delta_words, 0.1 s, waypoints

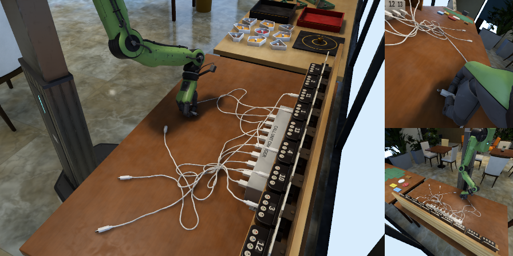R 3 740 938, 17 98 -10, -49 -1 -87, 0, tips 17 36 105, 19 56 107, 6 44 66, -10 41 58. Base. Camera 1536, 0 65 76, 100 -1 0

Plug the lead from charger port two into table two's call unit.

R right 0 tipaway 0 open 1t503517490i503485490m500500498r500500499 B500500500
